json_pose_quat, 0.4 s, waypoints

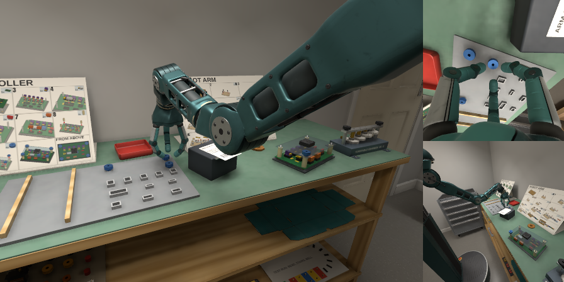R 652 96 64, -1 0 -100, -98 20 1, 33, tips 0 -25 152, 22 13 152, -22 12 152. Base. Camera -7 290 365, 83 -43 -36, -45 -89 3
{"arm": {"position": [0.652, 0.096, 0.064], "rotation": [0.002, 0.634, -0.774, -0.002], "gripper": 0.033, "thumb": [0.000, -0.025, 0.152], "index": [0.022, 0.013, 0.152], "middle": [-0.022, 0.012, 0.152]}, "base": [0.000, 0.000, 0.000]}

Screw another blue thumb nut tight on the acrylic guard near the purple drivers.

{"arm": {"position": [0.652, 0.095, 0.023], "rotation": [0.001, 0.633, -0.774, -0.002], "middle": [-0.021, 0.013, 0.152]}}
